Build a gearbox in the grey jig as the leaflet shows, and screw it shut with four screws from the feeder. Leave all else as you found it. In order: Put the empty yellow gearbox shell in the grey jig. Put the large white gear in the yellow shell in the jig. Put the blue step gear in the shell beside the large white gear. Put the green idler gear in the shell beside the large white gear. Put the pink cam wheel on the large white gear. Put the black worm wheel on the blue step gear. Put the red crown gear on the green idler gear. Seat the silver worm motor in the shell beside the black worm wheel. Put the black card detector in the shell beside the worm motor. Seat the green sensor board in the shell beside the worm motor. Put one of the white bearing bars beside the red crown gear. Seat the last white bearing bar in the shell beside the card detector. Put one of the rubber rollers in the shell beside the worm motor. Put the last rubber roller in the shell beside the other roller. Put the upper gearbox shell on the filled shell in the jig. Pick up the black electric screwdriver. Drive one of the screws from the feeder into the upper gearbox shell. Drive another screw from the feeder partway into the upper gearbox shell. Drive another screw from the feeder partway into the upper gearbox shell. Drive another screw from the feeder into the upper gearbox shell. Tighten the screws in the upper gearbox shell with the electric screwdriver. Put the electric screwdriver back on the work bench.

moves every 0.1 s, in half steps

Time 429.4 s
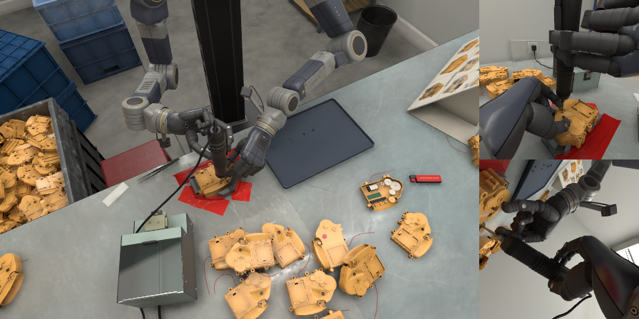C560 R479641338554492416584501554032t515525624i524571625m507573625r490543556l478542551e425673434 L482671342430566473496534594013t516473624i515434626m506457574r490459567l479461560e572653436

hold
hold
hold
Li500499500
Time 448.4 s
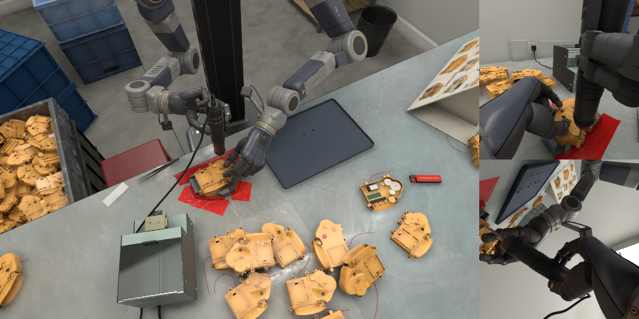C560 R477641355555489417583500555032t515525624i523571625m506573625r490543556l478542551e441672450 L482671342429566473496534594013t515472625i515433625m506457574r490459567l479461560e573653436

R500502500t506515496i499495499m499491497
R500492502t506514497i500495500m500492498
R498482500t505513497i500496499m500493498
R492474494t503513497
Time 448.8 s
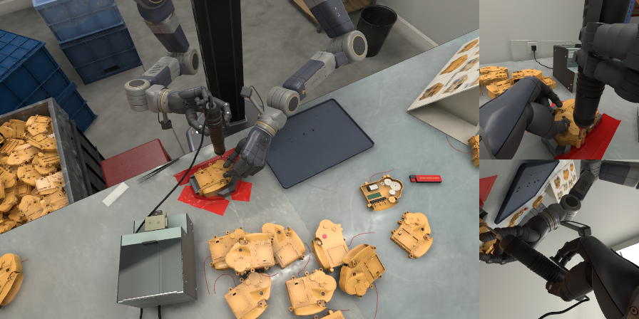C560 R477640355555489417584500555038t518521625i523574626m507573625r490543556l478542551e440672449 L482671342429566473496534594012t516472625i515433625m506457574r490459567l479461560e573653436

R483470484498500500500t500513497i499495499m499494498
R476468469t497511498 Lt495507500
R474470455499502502500
R488482445t496510498i500494499m500495498
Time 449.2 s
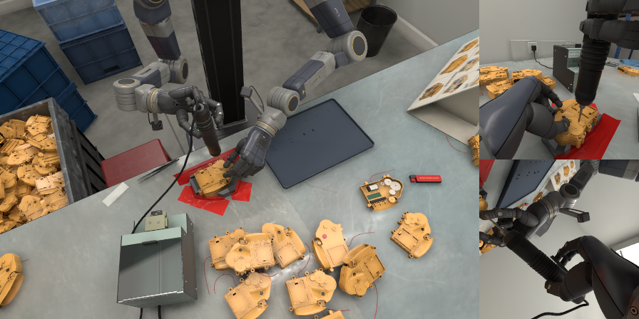C560 R473633348555490417584502555038t520521625i523576626m506573625r490543556l478542551e430673439 L482671342430566473496534594013t516472624i515433625m506457574r490459567l479461560e572653436

R506496443m500495499
R522510455t496510498i500495499
R528520472r499500501l501499501
R522522490m500495499
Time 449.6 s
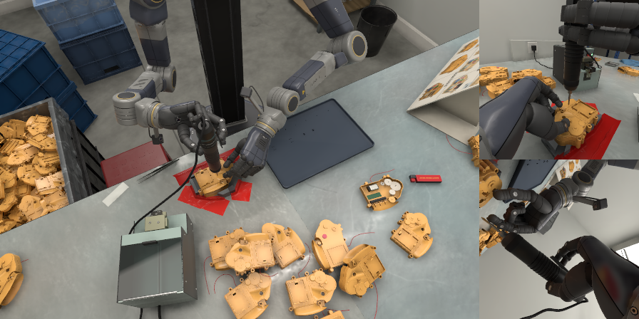C560 R476635337555489417584502555039t518521625i523575625m506573626r490543556l478542551e424673431 L482671342430566473496534594013t516473624i515433625m506457574r490459567l479461560e572653436

R513518501
R505510505
hold
hold
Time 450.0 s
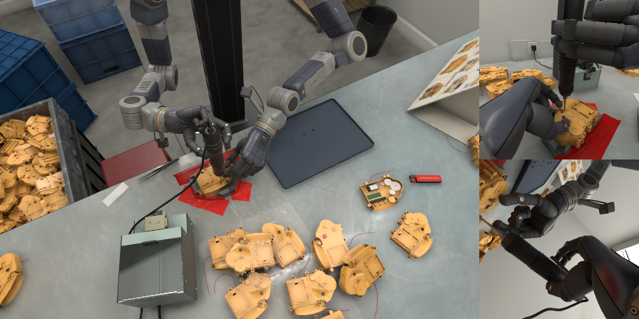C560 R478638337554489417584502554039t517521625i523575625m506574626r489543557l478541552e425673433 L482671342430566473496534594013t515473624i515433625m506457574r490459567l479461560e572653436

hold
Lt496506501
Lt495506501
Rt497510498i500496500
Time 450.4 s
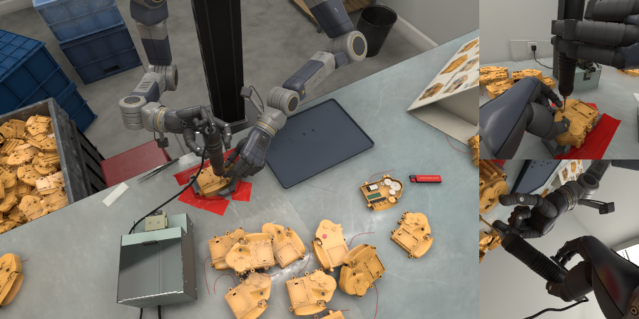C560 R478638337554489417584502554039t517521625i523575625m506574626r489543557l478541552e425673433 L482671342430566473496534594013t516473624i515433625m506457574r490459567l479461560e572653436

hold
Lt495506501
hold
hold
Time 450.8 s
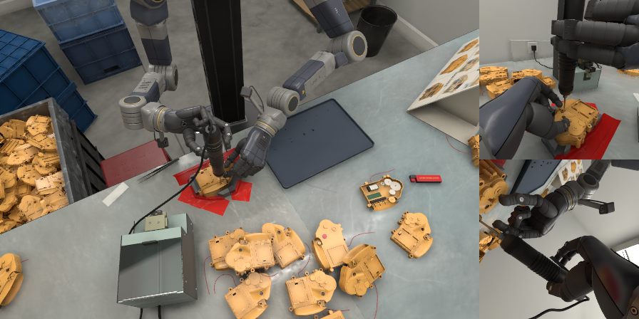C560 R478638337554489417584502554039t516521624i524575626m506574626r489543557l478541552e425673433 L482671342430566473496534594013t516472624i515433625m506457574r490459567l479461560e572653436

R502498500
R504500499
R506500499
R504502499
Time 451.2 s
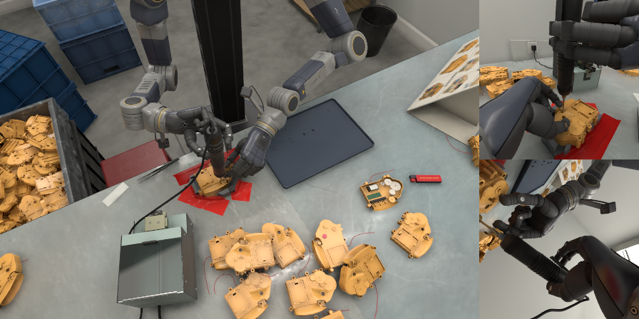C560 R479638337554489417584502555039t516521624i524575626m506574626r489543557l478541552e425673432 L482671342430566473496534594013t516472624i515433625m506457574r490459567l479461560e572653436

hold
hold
R501498504
hold
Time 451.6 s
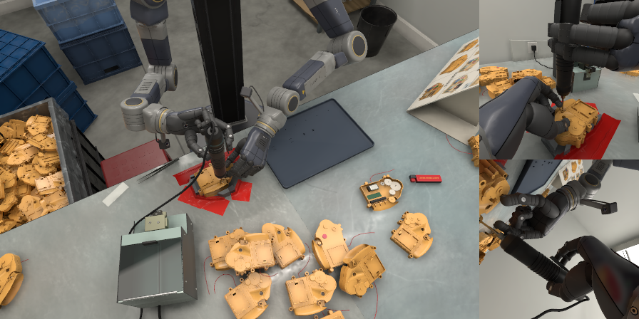C560 R479639337554489417584502554039t516521624i524575626m506574626r489543557l478541552e425673433 L482671342430566473496534594013t516472624i515433625m506457574r490459567l479461560e572653436

R501502504
R501504504
R499506502
R498506500 Lt495506501
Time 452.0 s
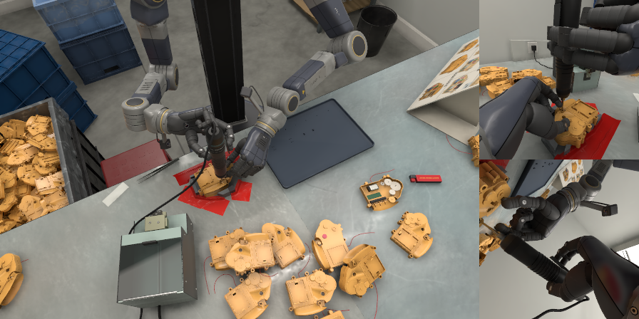C560 R479640337554489417584502554039t516521624i524575626m506574626r489543557l478541552e426673433 L482671342430566473496534594013t516472624i515433625m506457574r490459567l479461560e572653436

Rt497510498m500494498
R500500502
hold
hold
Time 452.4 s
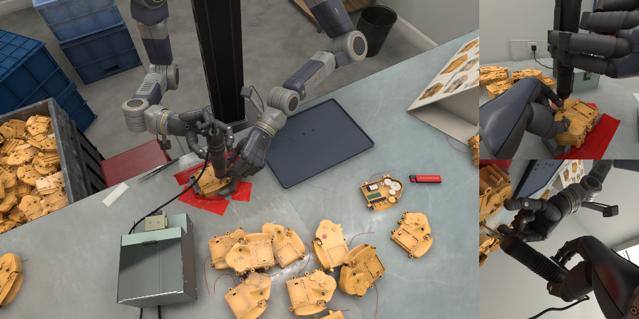C560 R479640337554489417584502554039t516521624i524575626m507574626r489543557l478541552e426673434 L482671342430566473496534594012t516472625i515433625m506457574r490459567l479461560e572653436

R500498502
R503496503
R503498503
hold
Lt495507501
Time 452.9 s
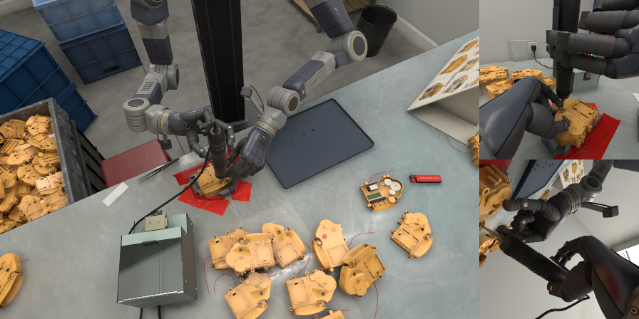C560 R480640337554489417584502554039t515521624i524575626m507574626r489543557l478541552e426673434 L482671342430566473496534594012t516472625i515433625m506457574r490459567l479461560e572653436

hold
hold
R500498502
R501498504
Lt495507500
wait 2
R500496502t500510498
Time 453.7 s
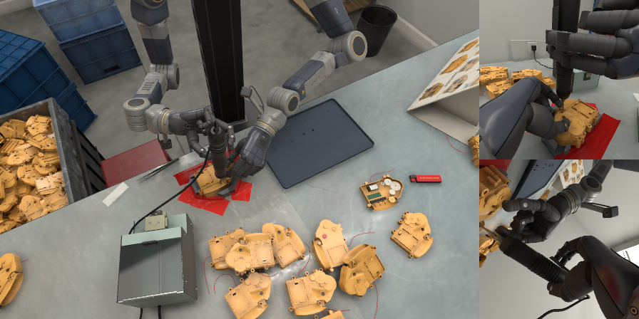C560 R480641338554489417584502554039t515521624i524575626m507574626r489543557l478541552e426673434 L482671342430566473496534594013t516473624i515433625m506457574r490459567l479461560e572653436

R500494500
R498494500
hold
R499496502
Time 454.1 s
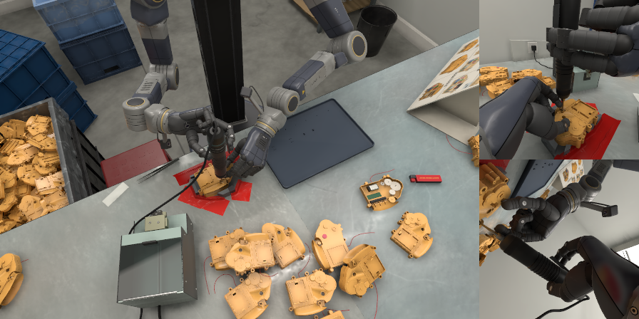C560 R480640337554489417584502554039t516521624i524575626m507574626r489543557l478541552e426673434 L482671342430566473496534594013t516473624i515433625m506457574r490459567l479461560e572653436

R500496502
hold
hold
R500500500
hold
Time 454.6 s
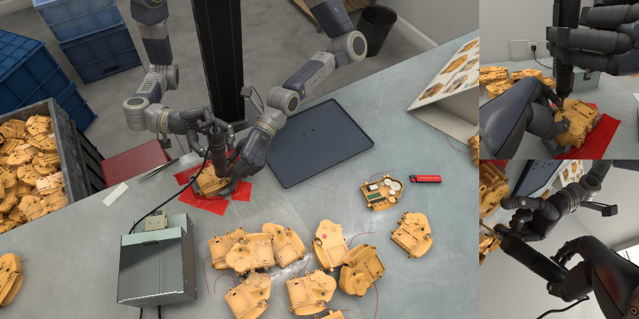C560 R480640337554489417584502554039t516521624i524575626m507574626r489543557l478541552e426673434 L482671342430566473496534594013t516473624i515433625m506457574r490459567l479461560e572653436

R500502502
R499502502
R499504502
hold
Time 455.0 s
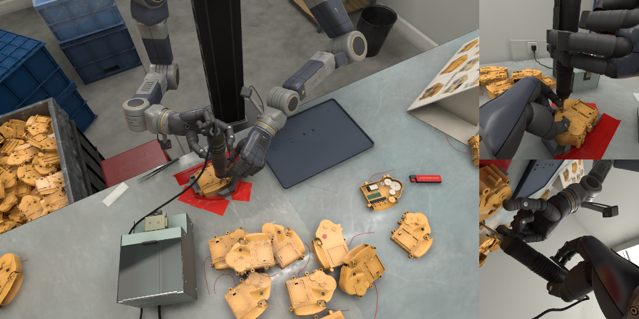C560 R480641337554489417584502554039t516521624i524575626m507574626r489543557l478541552e426673434 L482671342430566473496534594013t516473624i515433625m506457574r490459567l479461560e572653436

R500502502
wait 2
Rt500513498i499494499m500492498r500499501l500500501
R500502500t501525494i499488498m500487496 Li499500500
Rt503536487i498482495m499481493 Lt494506501i499501501
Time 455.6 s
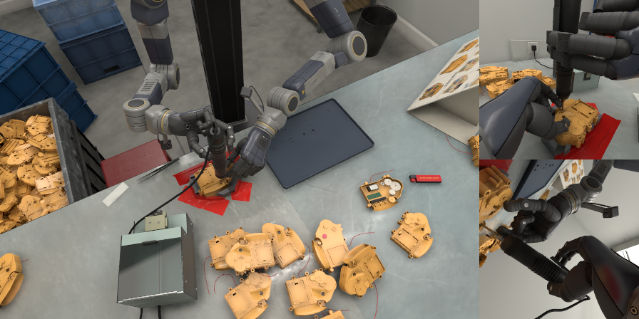C560 R480641337554489417584502554037t515522624i523574626m507574626r490542558l478541553e426673434 L482671342430566473496534594013t516472624i515433625m506457574r490459567l479461560e572653436

R500504502t504538485i498481495m499480492r500501499l501500499
hold
Ri499485496m499481493r500501498l500501499
Rl500501499 Lt494507501
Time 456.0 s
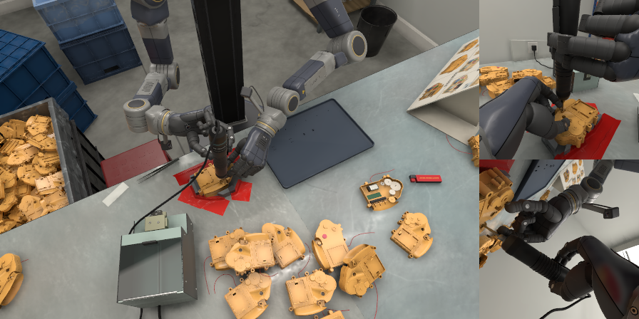C560 R480641338554489417584502554031t514525624i522571625m506572625r490543557l478541552e426673434 L482671342430566473496534594012t516472624i515434626m506457574r490459567l479461560e572653436

R500502500t506535486
R500504500 Li500500499
hold
hold
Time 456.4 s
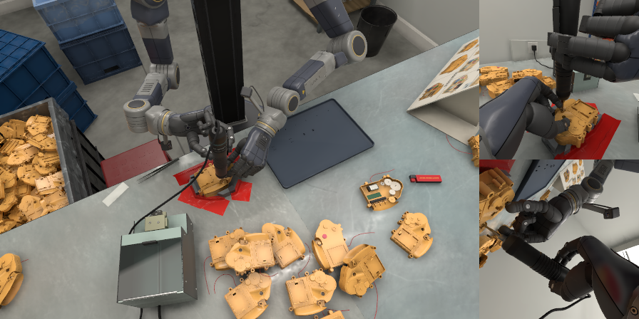C560 R480641337554489417584502554031t514525624i523571625m506572625r490543556l478542551e426673434 L482671342430566473496534594012t516472625i515434625m506457574r490459567l479461560e572653436

hold
Lt494508501
Li500499500
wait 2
Rt506529490i499489498m500485495
Rt505522494i500492499m500488497r500500499 Lt494509501
Rt505518495i500494499m500490497
R499502502t505515496i500495499m500491497
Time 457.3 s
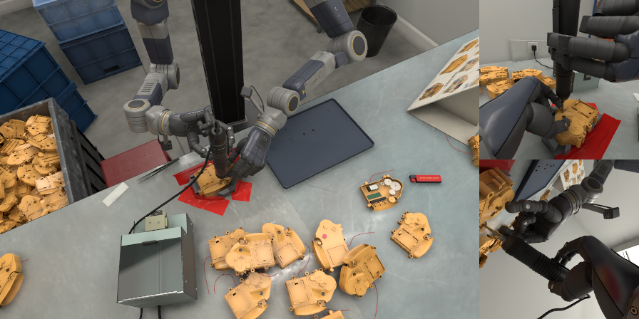C560 R480641337554489417584502554034t514524624i523573625m506573625r490543556l478542551e426673434 L482671342430566473496534594012t516472625i515434625m506457574r490459567l479461560e572653436

R499492502t504514497i500495499m500492498
R498482500t504513497i500495499m500492498
R489470497500500498500t502512498i499495499m500493498 Li500499501
R476462494497498497500
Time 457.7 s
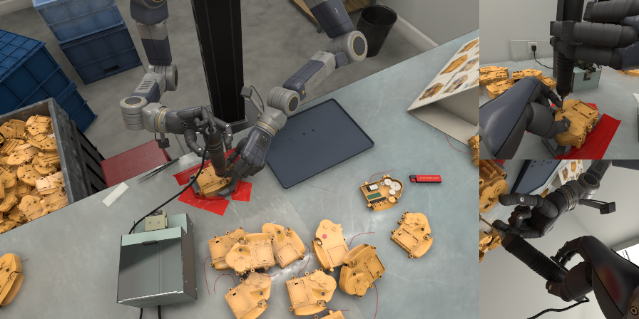C560 R478637337555489417584501555038t518521625i523575625m507573625r490543556l478542551e425673432 L482671342429566473496534594013t516473625i515433626m506457574r490459567l479461560e572653436

R460470488497498497500t499511498i499495499m500494498 Lt494509500
R448482480499500496500t498511498 Li500501500
R447496476m500495499
R451508477t497511498r500500501
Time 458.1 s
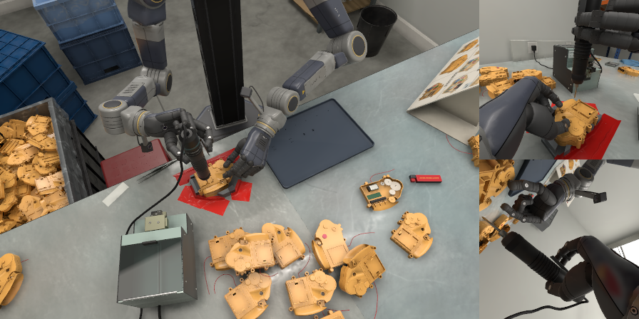C560 R467635332555487417583500555038t518521625i523575625m507573625r490543556l478542551e421672427 L482671342430566473496534594013t516473624i515433626m506457574r490459567l479461560e572653436

R470514487i500495500
R489516497l501499501
R498512500 Lt494508500
Rt498510498 Lt494507501
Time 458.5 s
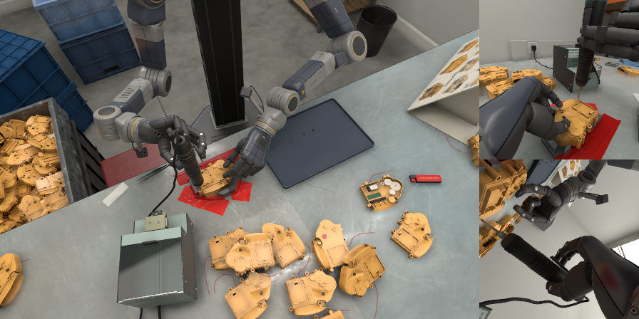C560 R464638331555487417583500555039t517521625i523575626m507574626r490543557l479541552e420672427 L482671342430566473496534594013t515473624i515434626m506457574r490459567l479461560e572653436

hold
Lt494507501
hold
hold
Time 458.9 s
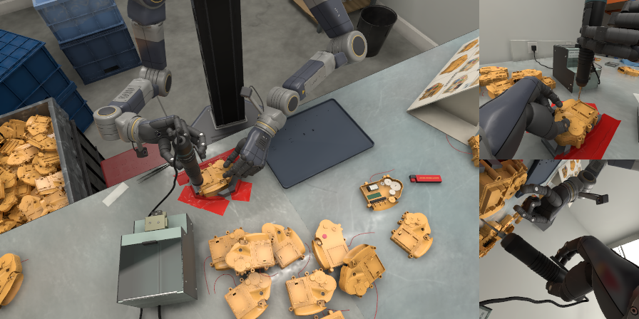C560 R464638331555487417583500555039t517521625i523575626m507574626r490543557l479541552e420672427 L482671342430566473496534594013t515473624i515434626m506457574r490459567l479461560e572653436

R498498500
R496500501t497510498r500500501
R496502501
R498502500 Lt494507501
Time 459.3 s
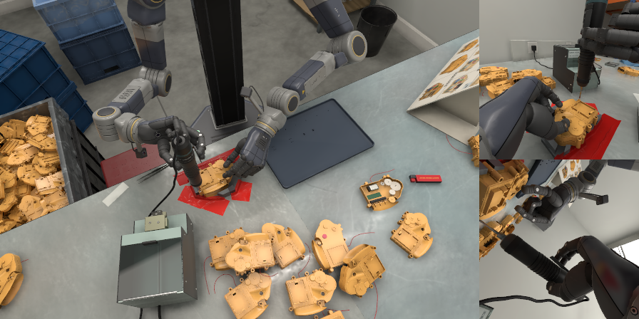C560 R464638331555487417583500555039t516521625i523575626m507574626r490543558l479541552e420672427 L482671342430566473496534594013t515473624i515434626m506457574r490459567l479461560e572653436

hold
hold
Lt494506500
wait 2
R503500503
R505500503
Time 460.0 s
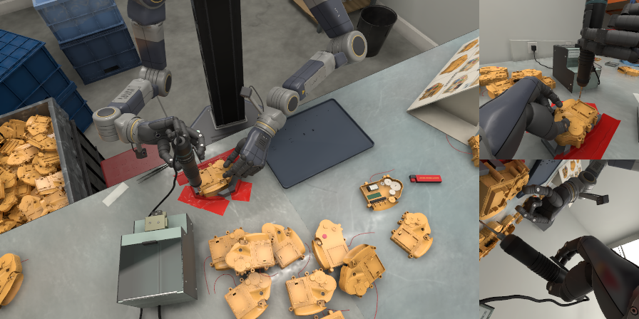C560 R464639331555487417584500555039t516521625i523575626m507574626r490543558l479541552e420672427 L482671342430566473496534594013t515473624i515434626m506457574r490459567l479461560e572653436

R503502503 Lt494506501
R500506502
hold
hold
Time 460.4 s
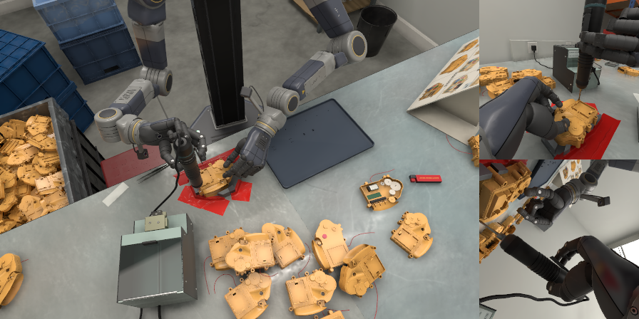C560 R464640331555487417583500555039t516521625i523575626m507574626r490543558l479541552e421672427 L482671342430566473496534594013t515473624i515434626m506457574r490459567l479461560e572653436

hold
hold
R500498502
R500500502
R500502502
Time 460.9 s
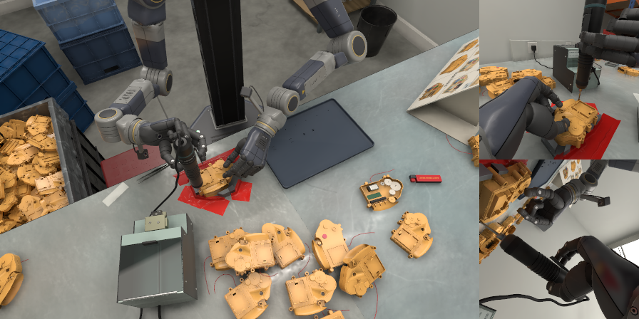C560 R464640331555487417583500555039t516521625i523575626m507574626r490543558l479541552e421672427 L482671342430566473496534594013t515473624i515434626m506457574r490459567l479461560e572653436

R500504502
hold
R500502502 Lt495506501
hold
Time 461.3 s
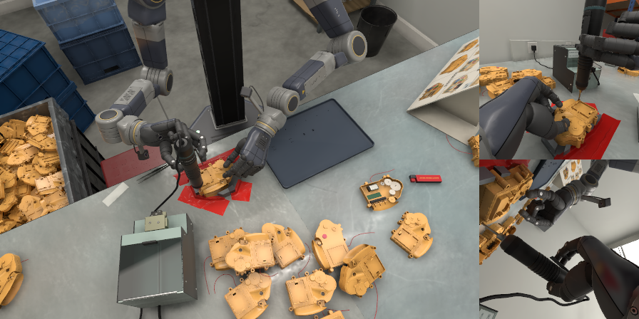C560 R464641331555487417583500555039t516521625i523575626m507574626r490543558l479541552e421672428 L482671342430566473496534594013t515472624i515434626m506457574r490459567l479461560e572653436

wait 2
Rt499518496i500492498m499491497r500499501l500500501
R498502500t501530491i499486497m499485495
Rt502537487i499482496m499481493r500500499
R500502502l500501499
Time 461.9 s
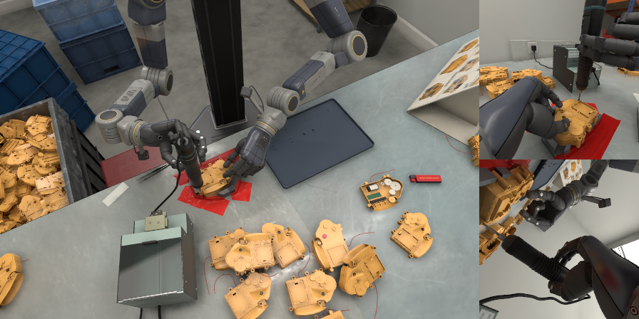C560 R464641331555487417583500555032t514525624i523572625m506573625r490542558l478541553e421672428 L482671342430566473496534594012t515472625i515434626m506457574r490459567l479461560e572653436

R500502502m499481493r500501498
hold
R500502500t504532488l500500499 Lt495507500
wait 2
R500504502
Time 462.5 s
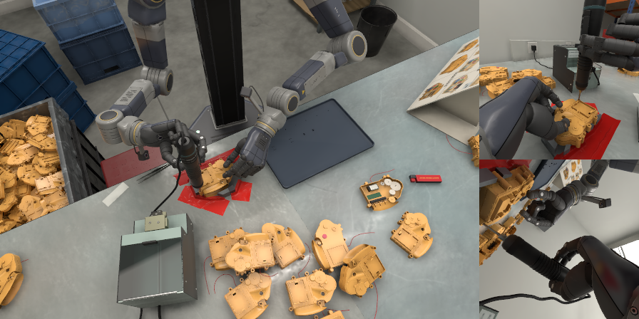C560 R464641331555487417583500555032t514526624i523571625m506573625r490543557l478542551e421672428 L482671342430566473496534594012t515472624i515434626m506457574r490459567l479461560e572653436

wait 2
Lt495507501
R500502500t506532488r500500499
hold
Rt505525491i499489497m500486495
Rt505520494i499492498m500488496
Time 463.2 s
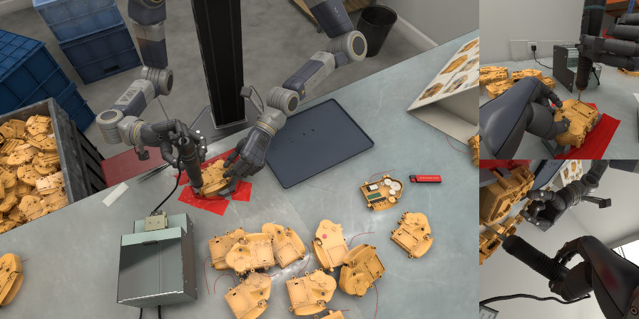C560 R464641331555487417583500555032t514525624i523572625m506573625r490543556l478542551e421672428 L482671342430566473496534594012t516472624i515434626m506457574r490459567l479461560e572653436

Rt504516496i499494499m500490497
Rt504514497i499495499m500492498
R500498502t504513497i500495499
R500486502t503513497i500495499m500493498
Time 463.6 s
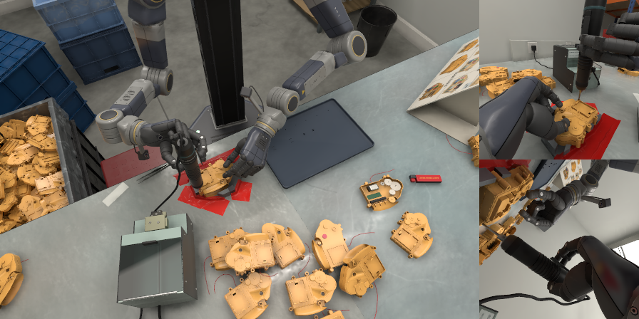C560 R464641331555487417584500555037t516522625i523574625m506573626r490543556l478542551e421672428 L482671342430566473496534594013t516473624i515434626m506457574r490459567l479461560e572653436

R500474506t503512497i500495499m500493498
R498464517t500512498i499495499m500494498
R496466532t500511498
R496476549498500499500t497511498
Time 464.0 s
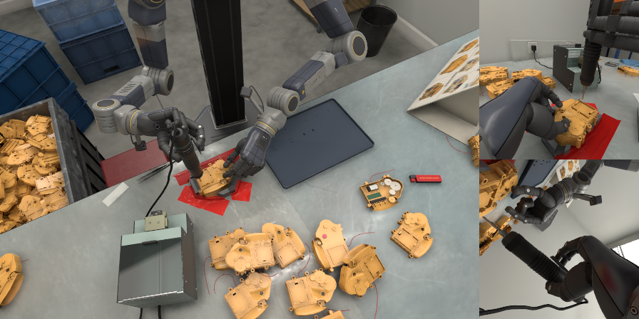C560 R463635336554487417584500555038t519521625i523575625m507573625r490543556l478542551e421672428 L482671342430566473496534594013t516473624i515434626m506457574r490459567l479461560e572653436

R496490557i500495500m500495499
R496504557t497511498r500500501l501500501 Lt495506501
R497512544
R500516525
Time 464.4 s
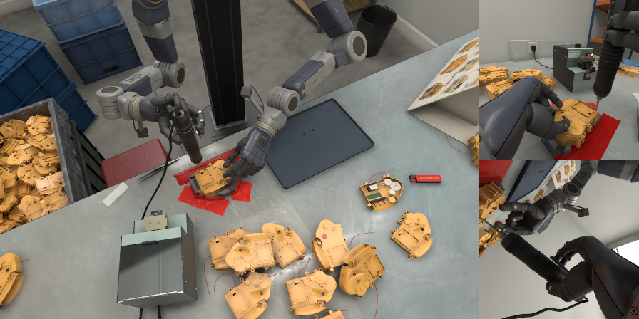C560 R463636346554486417584500555039t517521625i524575626m507574626r490543557l478542552e429673438 L482671342430566473496534594013t516473624i515434626m506457574r490459567l479461560e572653436

R500514508
R500508502 Lt494506501
hold
hold
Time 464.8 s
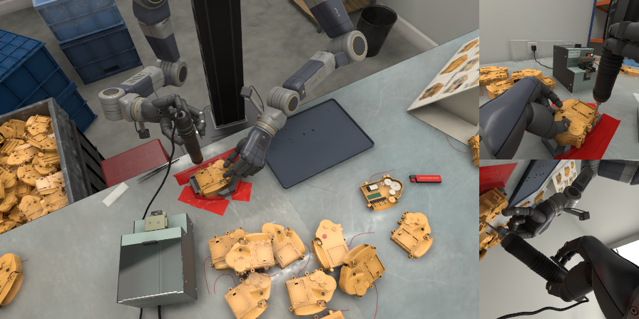C560 R463638347555486417584500555039t517521625i524575626m507574626r490543557l478542552e431673439 L482671342430566473496534594013t516473625i515434626m506457574r490459567l479461560e572653436

hold
hold
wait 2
R498498500t497510498
R496500501
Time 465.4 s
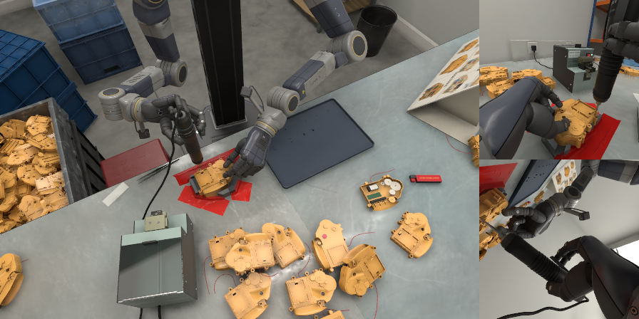C560 R463638347555486417583500555039t517521625i524575626m507574626r490543557l478542552e431673439 L482671342429566473496534594012t516472625i515434626m506457574r490459567l479461560e572653436

R496502501
R498502500
hold
hold
